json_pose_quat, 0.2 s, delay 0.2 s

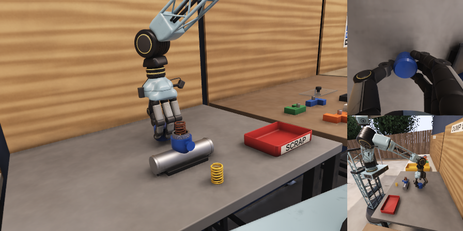R 759 -13 48, 0 0 -100, -99 -15 0, 50, tips 0 -37 175, 30 21 178, 0 36 178, -30 18 177. Camera 28 210 329, 90 -33 -30, -37 -93 -9
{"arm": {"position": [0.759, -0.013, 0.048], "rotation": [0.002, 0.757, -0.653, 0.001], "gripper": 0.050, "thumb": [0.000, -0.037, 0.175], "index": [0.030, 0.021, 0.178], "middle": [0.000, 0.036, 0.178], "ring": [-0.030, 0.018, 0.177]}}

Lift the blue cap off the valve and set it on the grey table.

{"arm": {"position": [0.757, -0.012, 0.032], "rotation": [0.000, 0.757, -0.653, 0.003], "gripper": 0.035, "thumb": [0.000, -0.008, 0.165], "index": [0.030, 0.006, 0.172], "middle": [0.000, 0.014, 0.172], "ring": [-0.030, 0.009, 0.174]}}
